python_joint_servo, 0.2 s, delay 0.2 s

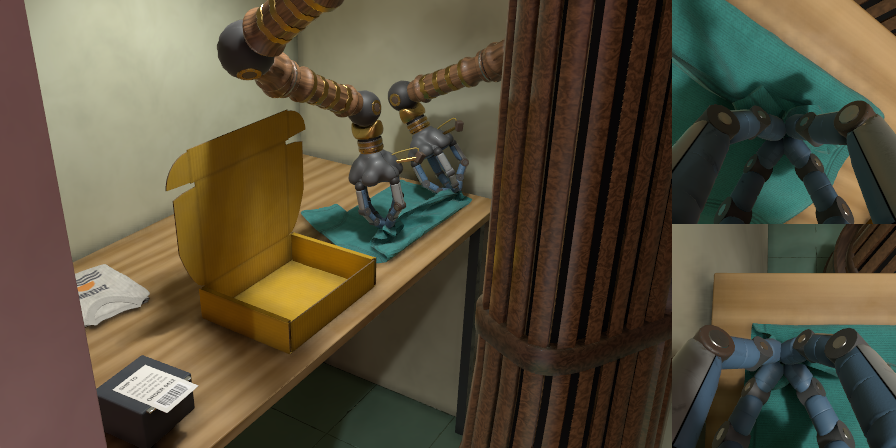R joints 16 48 -75 36 49 -99 -49, 624 -257 42, -50 -27 -82, 18 90 -40, 7, tips 0 -14 174, 10 -4 172, 0 12 173, -13 -1 173. L joints 27 59 -116 83 72 -62 81, 528 12 47, -19 -11 -98, -94 -25 22, 7, tips 0 15 174, 12 1 173, -1 -12 173, -11 -1 172. Torso joints 595. Base. Camera -875 864 829, 80 -41 -43, -46 -89 -1
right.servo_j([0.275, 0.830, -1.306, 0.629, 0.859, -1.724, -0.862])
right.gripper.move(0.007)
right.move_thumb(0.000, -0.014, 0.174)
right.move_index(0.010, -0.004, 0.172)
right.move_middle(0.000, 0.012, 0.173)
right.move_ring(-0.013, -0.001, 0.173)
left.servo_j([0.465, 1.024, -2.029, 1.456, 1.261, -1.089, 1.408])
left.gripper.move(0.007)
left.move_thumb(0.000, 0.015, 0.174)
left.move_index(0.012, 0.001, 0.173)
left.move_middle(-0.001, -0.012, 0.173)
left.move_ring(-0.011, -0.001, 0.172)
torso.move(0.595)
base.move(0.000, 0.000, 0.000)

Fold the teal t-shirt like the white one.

right.servo_j([0.275, 0.828, -1.306, 0.629, 0.858, -1.722, -0.862])
right.gripper.move(0.000)
right.move_thumb(0.000, 0.000, 0.164)
right.move_index(-0.011, 0.000, 0.156)
right.move_middle(0.000, -0.011, 0.157)
right.move_ring(0.010, 0.000, 0.157)
left.servo_j([0.462, 1.019, -2.031, 1.453, 1.256, -1.087, 1.411])
left.gripper.move(0.000)
left.move_thumb(0.000, 0.000, 0.164)
left.move_index(-0.011, 0.000, 0.157)
left.move_middle(0.000, 0.011, 0.156)
left.move_ring(0.011, 0.000, 0.156)
